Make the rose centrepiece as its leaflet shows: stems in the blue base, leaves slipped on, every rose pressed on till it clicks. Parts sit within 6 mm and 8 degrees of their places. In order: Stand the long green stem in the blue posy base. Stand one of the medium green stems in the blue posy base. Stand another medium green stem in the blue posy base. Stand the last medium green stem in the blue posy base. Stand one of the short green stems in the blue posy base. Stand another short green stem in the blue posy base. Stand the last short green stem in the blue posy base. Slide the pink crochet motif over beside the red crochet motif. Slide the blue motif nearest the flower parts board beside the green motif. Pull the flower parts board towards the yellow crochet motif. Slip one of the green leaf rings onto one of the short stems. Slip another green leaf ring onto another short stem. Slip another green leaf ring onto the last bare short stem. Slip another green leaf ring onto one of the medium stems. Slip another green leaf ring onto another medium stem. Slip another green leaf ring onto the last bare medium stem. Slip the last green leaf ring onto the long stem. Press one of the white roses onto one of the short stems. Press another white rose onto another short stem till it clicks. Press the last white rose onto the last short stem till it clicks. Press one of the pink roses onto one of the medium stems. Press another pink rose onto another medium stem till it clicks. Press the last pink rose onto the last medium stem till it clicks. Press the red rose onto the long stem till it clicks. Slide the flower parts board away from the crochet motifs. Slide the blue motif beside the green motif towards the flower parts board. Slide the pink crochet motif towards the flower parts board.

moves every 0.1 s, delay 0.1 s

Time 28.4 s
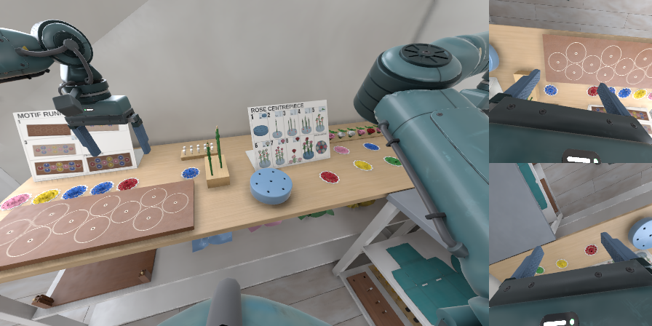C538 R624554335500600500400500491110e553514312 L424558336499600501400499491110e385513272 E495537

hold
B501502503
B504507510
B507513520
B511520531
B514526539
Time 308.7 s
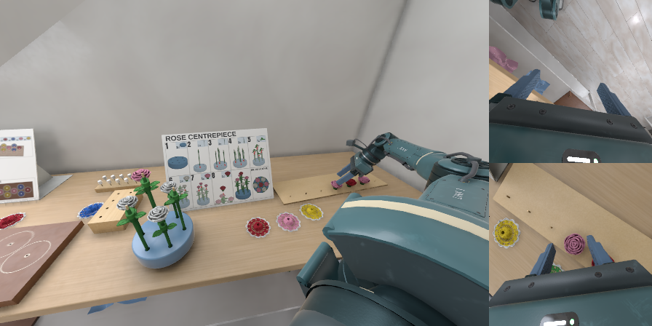C530 R603605398457587523548501588061e604547314 L387577229499600500427500432110e389533154 E457530

R502501501
hold
hold
hold
hold
R500503500
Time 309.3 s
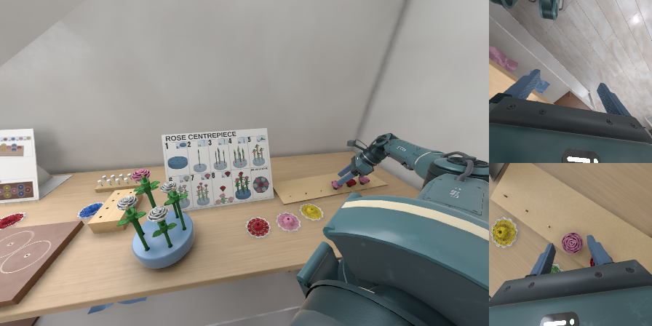C530 R604605398457587524549500587061e603547315 L387577229499600500427500432110e389533154 E457530

R499507501
R499511501
R499513501
R500514500
R500514500
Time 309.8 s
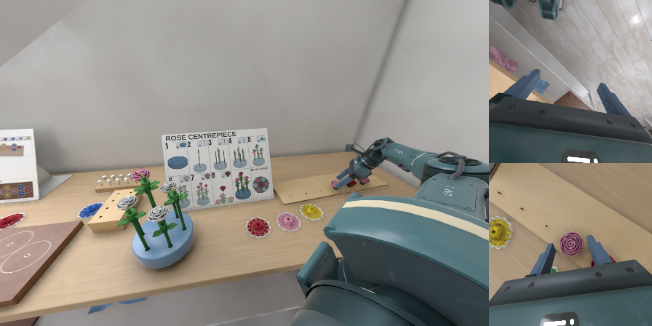C530 R604610398457587524549500587061e602548316 L387577229499600500427500432110e389533154 E457530

R500512500
R500509501
R500505500
R500503500
hold
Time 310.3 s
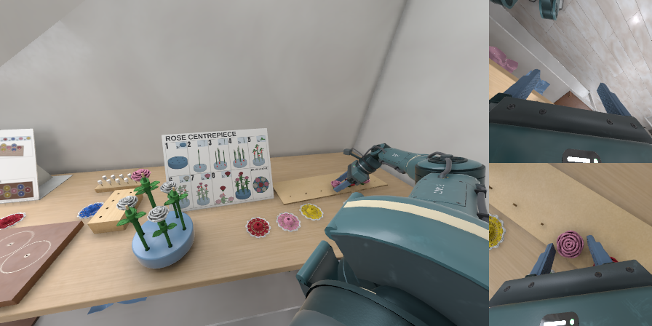C530 R604616398457587524549500587061e601548318 L387577229499600500427500432110e389533154 E457530

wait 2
R500500500500500500460
R500500500500500500460
R500500500500500500460
R500500500500500500460
R500500500500500500490
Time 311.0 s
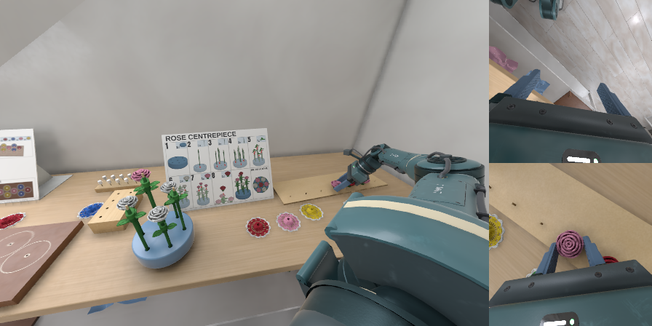C530 R604616398457587524549500587046e601548318 L387577229499600500427500432110e389533154 E457530

R500500500500500500490
R500500500500500500490
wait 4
R500492500
R498484499
R487480493500499500500e513501481
R473478487500498500500
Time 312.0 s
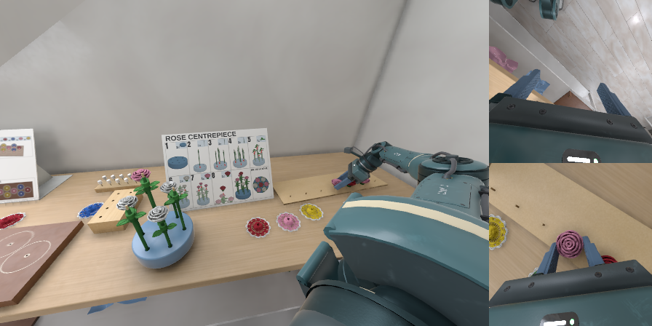C530 R603611398457587524549500587045e604548314 L387577229499600500427500432110e389534154 E457530

R460478482500497500500
R451480478500496500500
R446483476500495501500e511497477
R445483476499495501500e507498483
R445483476499495501500e504499490
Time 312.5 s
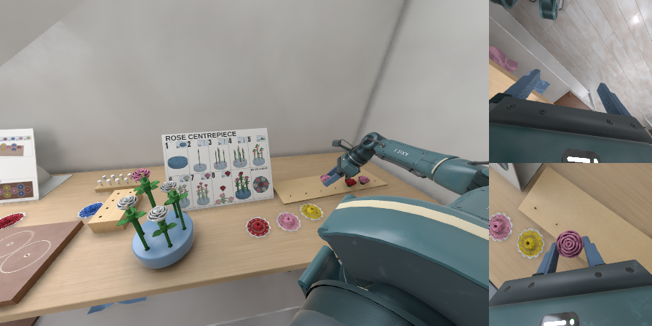C530 R579600387456587521543499590045e611546301 L387576229499600500427500432110e389533154 E457530

R446482476500495501500
R446482476500495501500
R447481475499495500500
R447481476499495500500e498499507
R446482476499495501500e496502511
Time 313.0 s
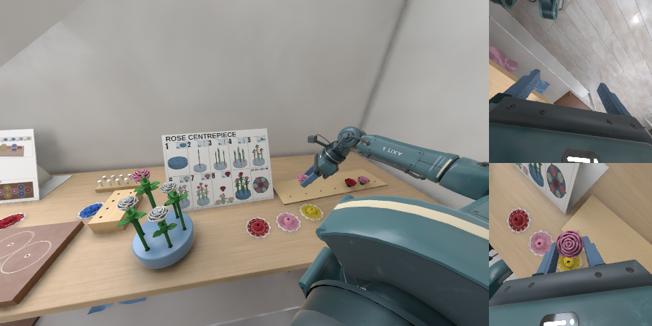C530 R550591374455587517535500594045e611544300 L387577229499600500427499432110e389534154 E457530

R446482476500495501500
R446482476500495500500
R447482476499495500500
R447482476499495501500
R447483476500495501500
